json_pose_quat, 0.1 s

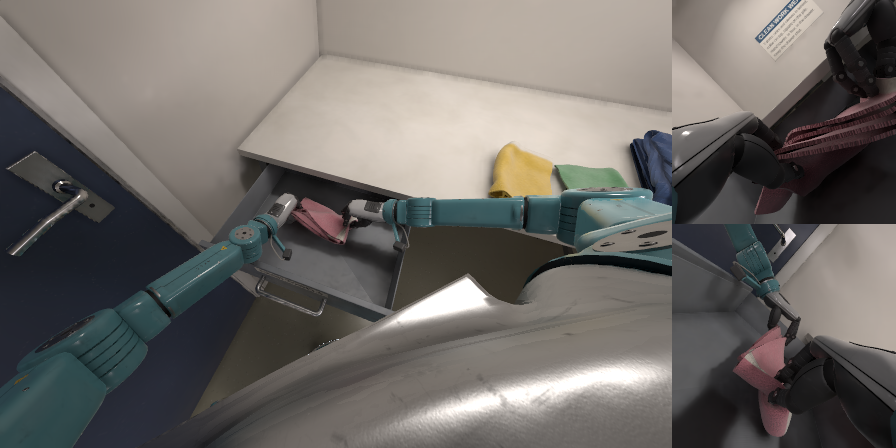R 457 -213 742, 31 28 -91, 67 61 42, 3, tips 15 32 125, 21 50 126, 3 50 127. L 562 -94 745, 37 -40 -84, -57 62 -55, 3, tips 21 -30 125, 21 -50 126, 5 -46 125. Base. Head -25 58. Camera 144 -29 1314, 48 -22 -85, -42 -91 0
{"right": {"position": [0.457, -0.213, 0.742], "rotation": [0.088, 0.394, 0.894, 0.195], "gripper": 0.003, "thumb": [0.015, 0.032, 0.125], "index": [0.021, 0.050, 0.126], "middle": [0.003, 0.050, 0.127]}, "left": {"position": [0.562, -0.094, 0.745], "rotation": [0.101, -0.347, 0.894, -0.266], "gripper": 0.003, "thumb": [0.021, -0.030, 0.125], "index": [0.021, -0.050, 0.126], "middle": [0.005, -0.046, 0.125]}, "base": [0.000, 0.000, 0.000], "head": [-0.435, 1.013]}

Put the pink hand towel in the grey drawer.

{"right": {"position": [0.453, -0.209, 0.729], "rotation": [0.086, 0.384, 0.898, 0.196], "gripper": 0.000, "thumb": [0.020, 0.071, 0.106], "index": [0.018, 0.023, 0.111], "middle": [0.006, 0.034, 0.118]}, "left": {"position": [0.554, -0.083, 0.732], "rotation": [0.092, -0.360, 0.899, -0.233], "gripper": 0.000, "thumb": [0.020, -0.072, 0.105], "index": [0.018, -0.023, 0.110], "middle": [0.005, -0.034, 0.117]}, "head": [-0.433, 1.013]}
